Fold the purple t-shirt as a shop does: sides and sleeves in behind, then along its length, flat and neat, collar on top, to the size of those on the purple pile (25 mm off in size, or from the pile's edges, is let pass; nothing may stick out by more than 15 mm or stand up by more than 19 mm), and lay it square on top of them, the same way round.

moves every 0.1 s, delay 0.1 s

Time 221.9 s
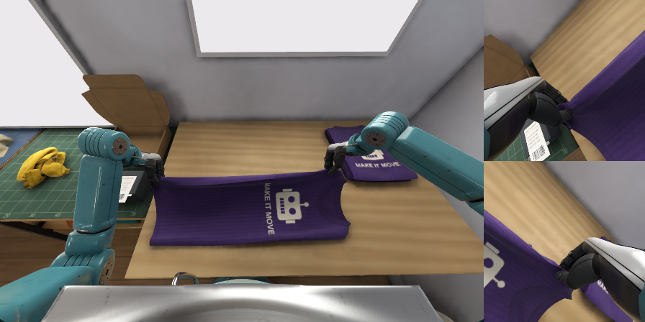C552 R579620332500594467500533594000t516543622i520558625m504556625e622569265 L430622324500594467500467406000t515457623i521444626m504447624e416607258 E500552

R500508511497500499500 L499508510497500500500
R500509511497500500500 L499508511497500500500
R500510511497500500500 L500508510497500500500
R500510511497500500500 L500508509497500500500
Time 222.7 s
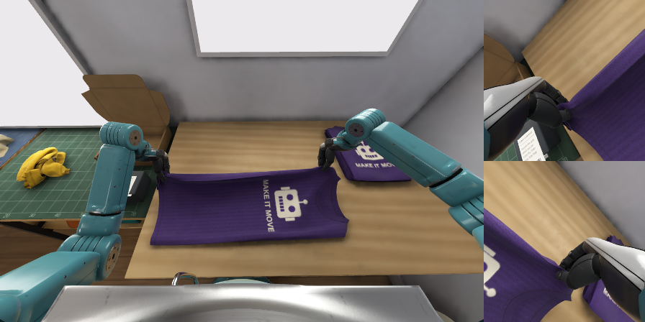C552 R579628341500591458500542591000t516543622i520558625m504556625e614573274 L430629332500591458500458409000t515457623i521444626m504447624e417604266 E500552

R500511509496500499500 L500510509496500500500
R500511510496500499500 L500511509496500500500
R500511509496500500500 L500510509496500500500
R500510509495500500500 L500510509495500501500
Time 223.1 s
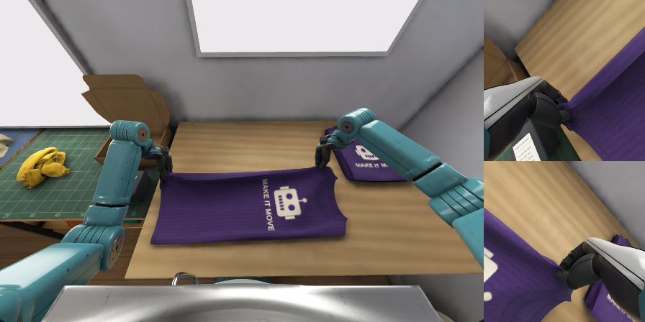C552 R579632344500588452500548588000t516542622i520558625m504556625e609574279 L430633335500588452500452412000t515457623i521444626m504447624e419602270 E500552

R500509508496500500500 L499509508495500501500
R500508506497500500500 L499508506497500500500
R500506504497500500500 L500506504498500500500
R500504503 L500504503498500500500
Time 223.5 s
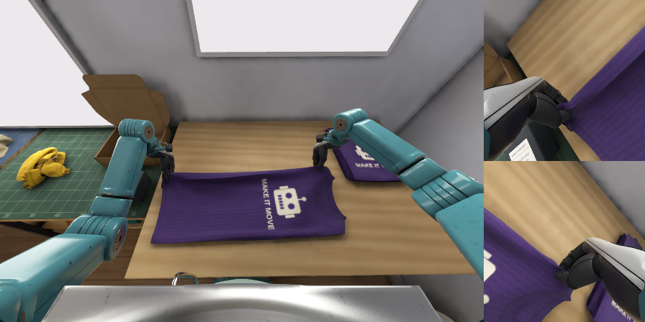C552 R579636347500585447500553585000t516542622i520558625m504556625e604575283 L429636338500585447500447415000t515457623i521444626m504447624e420600274 E500552

R500503502 L500503502
hold
hold
hold
R500500500499500500500
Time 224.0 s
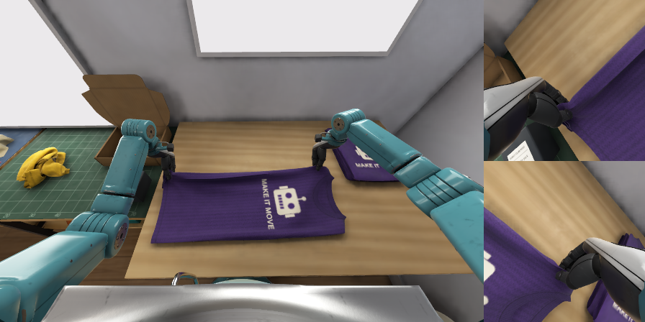C552 R579637348500584446500554584000t516542622i520558625m504556625e602575285 L430637339500584446500446416000t515457623i521444626m504447624e421599276 E500552

hold
hold
R501500500
hold
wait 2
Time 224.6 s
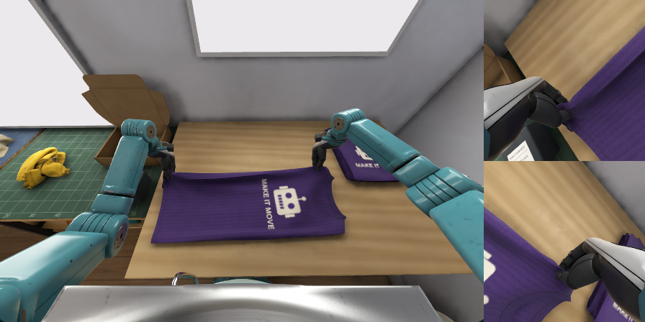C552 R579637348500584446500554584000t516542622i520558625m504556625e601575285 L430637339500584446500446416000t515457623i521444626m504447624e421599276 E500552

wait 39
L500500501
R500500501 L500500501499500500500
R500501502499500500500 L500501502
R500503504498500500500 L499502503498500500500
R500504505497500500500 L499504505497500500500
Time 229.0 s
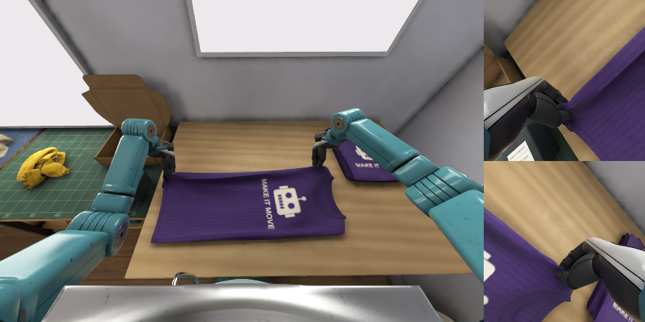C552 R579637348500584445500555584000t516542622i520558625m504556625e601575286 L430637339500584445500445416000t515457623i521444626m504447624e421598276 E500552

R501505506497500500500 L499505506496500500500
R501506506497500499500 L499506506496500500500
R501507505498500499500 L499506506497500500500
R500506505498500500500 L499506506497500500500
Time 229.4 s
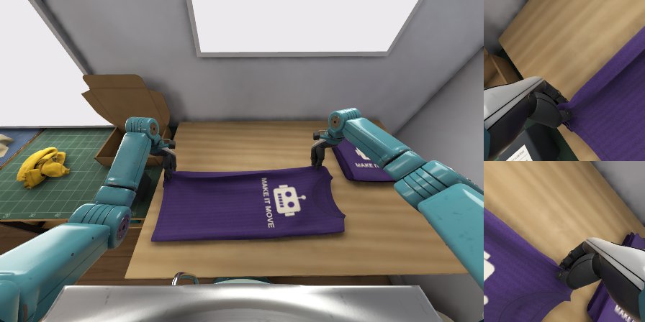C552 R580639350500581441500559581000t516542622i520557625m504556625e596574289 L429639341500580441500441420000t515457623i521444626m504447624e422596280 E500552

R501507505 L499507505497500500500
R500507504499500500500 L499507505498500500500
R500507504 L499507504498500500500
R500507504499500499500 L500506504
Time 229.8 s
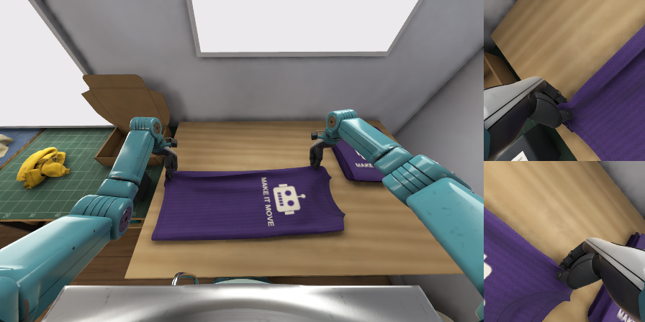C552 R580642352500580439500561580000t516542622i520557625m504556625e591574292 L429642343500578437500437422000t515457623i521444626m504447624e423593284 E500552

R501507503 L500507503
R501506502 L499506503499500500500
R500504501 L499504502
R500503501 L500502501
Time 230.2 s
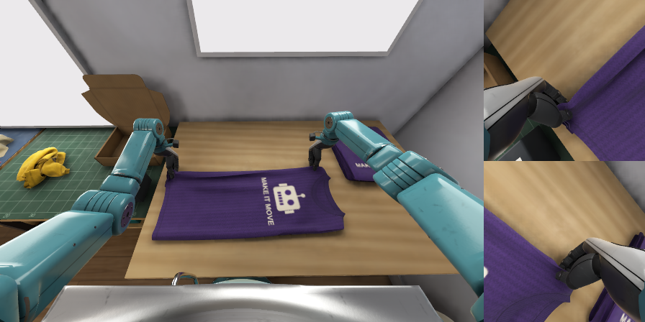C552 R580645353500579439500561579000t516542622i520557625m504556625e587573294 L429645345500577436500436423000t515457623i521444626m504447624e424591286 E500552

L500502500
hold
hold
hold
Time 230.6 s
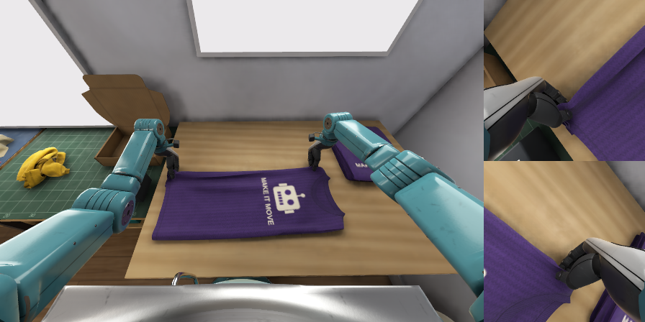C552 R580645353500579439501561579000t516542622i520557625m504556625e586573295 L429646345500577436500436423000t515457623i521444626m504447624e425591286 E500552

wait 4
R500500500t504532482i499474488m500488494 L500499500t505467481i498526486m501511494
R499500500t502520491i500483493m500493496 L501499499t503479490i499518492m501506497
R499499499t499501499i500496498m500500499 L501499498t501499499i500503498m501497500
R498498498t498493502i500501500m500503501 L501499498t500506502i499499500m500496501
R499498497t498488502i500506500m500507501 L501498498t499512502i498493500m500490501
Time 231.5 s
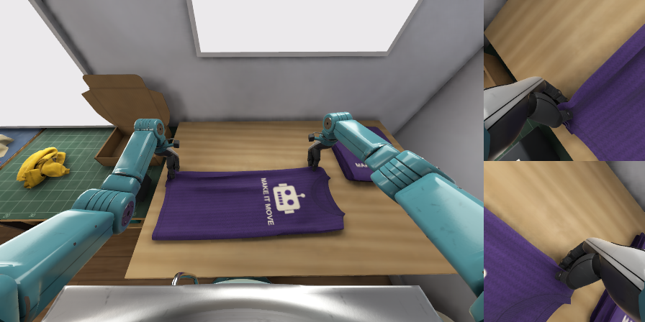C552 R580645353500579439500561579000t517541623i521557625m504556625e586573294 L429645345500577436500436423000t516458623i523444626m504446625e425591286 E500552

R499499497t498491501i500504500m500504500 L501498498t499509502i499497500m500495501
R499499497t499491500i500507500m500507500 L501498498t500510500i499492499m500493500
R500498498t500498500i500501500m500501500 L500498498t500502500i500499500m500499500
R500497498t500495500i500506500m500506500 L500498497t500505500i500494500m500495500
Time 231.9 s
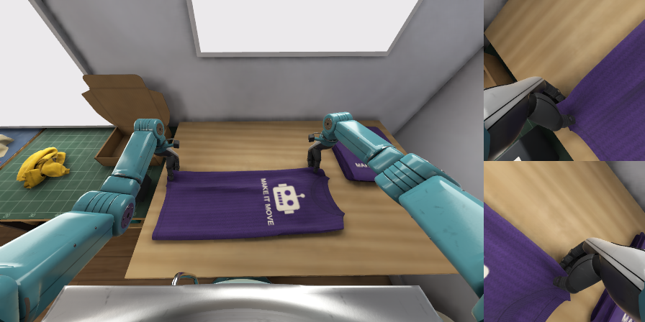C552 R579645352501579439501561579017t515530624i521562625m504562625e589574293 L429644344500577436500436423015t515469625i521439625m504438626e424592285 E500552

R500498497t500498500i500502500m500502500 L500498497t500501500i501498500m500498500
R500498497t500494500i500507500m500506500 L500498497t500507500i500493500m500493500
R500498498t500498500i500502500m500502500 L500498498t500501500i500499500m500499500
R500498498t501494500i500506500m500506500 L500498498t500506500i500494500m500494500
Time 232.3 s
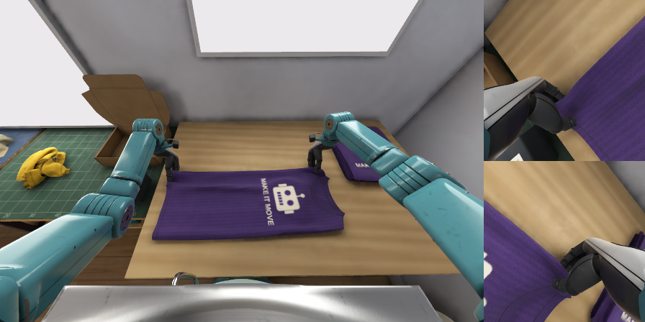C552 R579644351501579439501561579026t515526624i521567625m504567625e591574292 L429644343500577436500436423024t515472625i521434625m504434625e424593284 E500552

R500499497t501498500i500502500m500502500 L500498498t500501500i500499500m500499500
R500498497t500493500i500507500m500507500 L500498497t500507500i500493500m500493500
R500498497t500495500i500505500 Lt500506500i500494500m500494500
R500499499501500501500 L500499500501500500500
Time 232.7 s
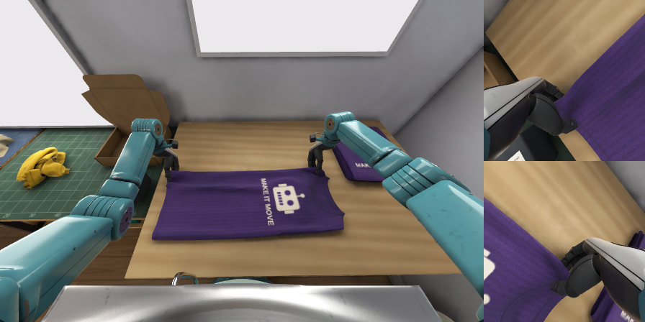C552 R579643350501579439501561579036t515522624i521572625m504572625e592575291 L429643342500577436500436423033t515477625i521429625m504429626e423594283 E500552

R500500501502500501500 L500500503502500500500
R500501503503500500500 L500501505502500500500
R500501504504500500500 L500501506503500500500
R500501504505500500500 L500501507504500500500
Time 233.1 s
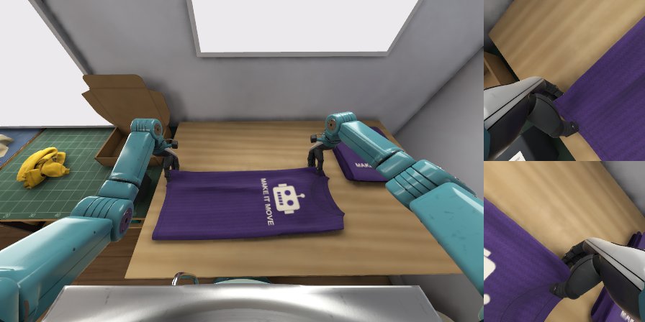C552 R579643350500581441500559581044t515518624i521576625m504576625e594575290 L429643343500578437500437422043t515482625i521424625m504424626e423594283 E500552

R500501504506500500500 L500501508504500500500
R500502504506500500500 L500501509504500500500
R500502505507500500500 L500502510505500500500
R500502505507500500500 L500502509505500500500
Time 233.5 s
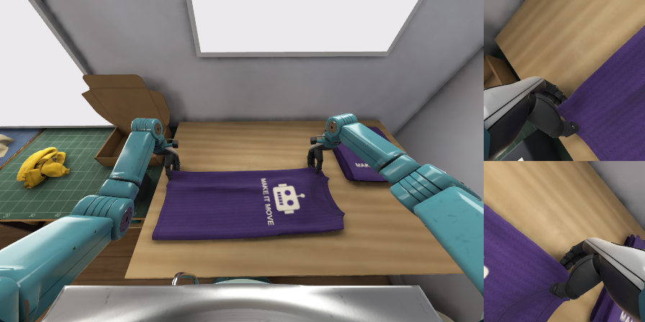C552 R579644352500585448500552585044t515518624i521576625m504576625e596576288 L429643346500581442500442419043t515482625i521424625m504424626e424593283 E500552

R500502505507500500500 L500501509505500500500
R500501506507500500500 L500501509505500501500
R500501505506500500500 L500500509505500501500
R500497504506500500500e509498495 L500496507505500500500
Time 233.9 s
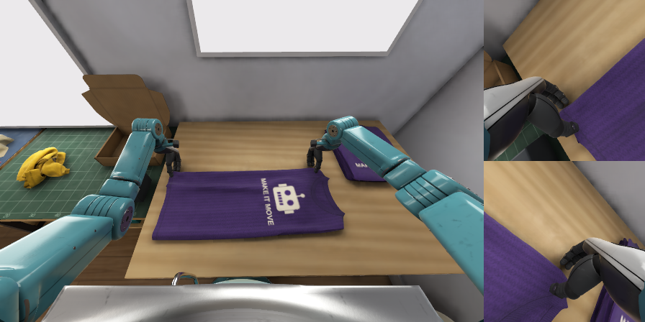C552 R579644355500590457500543590044t515518624i521576625m504576625e598578285 L429644350500585448500448415043t515482625i521424625m504424626e424593284 E500552

R500490503506500500500 L500490504506500500500
R500484502507500500500 L500484502508500500500
R500481502509500501500 L500481502509500500500
R500478501510500501500 L500478501510500500500
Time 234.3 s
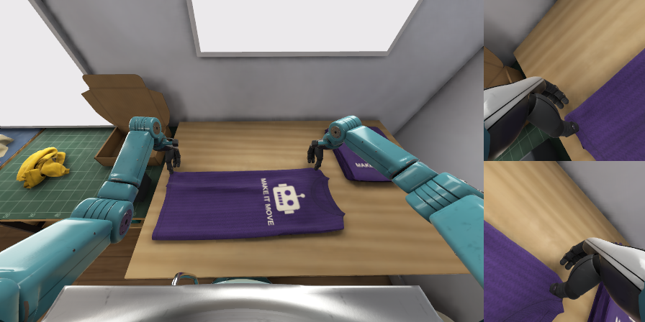C552 R579641356501594465500535594044t515518624i521576625m504576625e603577283 L429640353500590456500456410043t515482625i521424625m504424626e423595281 E500552

R500477500511500500500 L500477499510500500500
R500479499510500500500 L500478498510500500500
R500482498508500500500 L500482498508500500500
R500487498506500500500 L500488499506500500500
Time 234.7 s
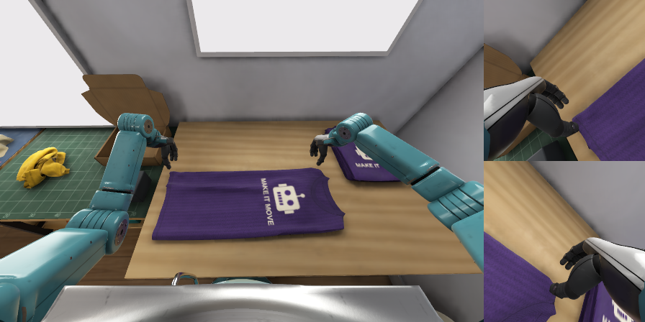C552 R579632357500598480500520598044t515518624i521576625m504576625e610575277 L429631353500595470500470405043t515482625i521424625m504424626e420598277 E500552

R500492499504500500500 L500492500504500500500
R500496500
L500499500
hold
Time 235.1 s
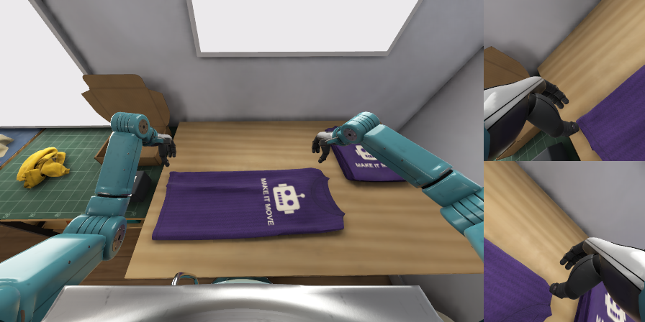C552 R579628357501599486500514599044t515518624i521576625m504576625e612575275 L430627353500597476500476403043t515482625i521424625m504424626e420599275 E500552

hold
R500497500 L500497500
R500490500e495498497 L500490500e499489499
R500481500e491495495 L499481500e498479498
R500475499501500500500e489491495 L499474499e498473499
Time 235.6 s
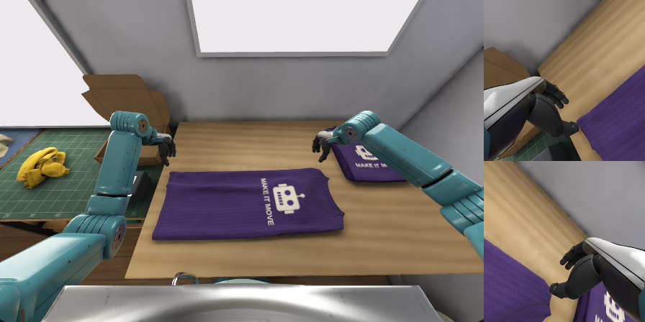C552 R579627357500599486500514599044t515518624i521576625m504576625e612575274 L430627353500597476500476403043t515482625i521424625m504424626e419599275 E500552

R500475499e490489496 L500474499e498474499
R500477501e490488497 L501476501e499475499
R500482501e489489498 L500482501e500477498
R500490500499500500500e488493497 L500490500e500481496
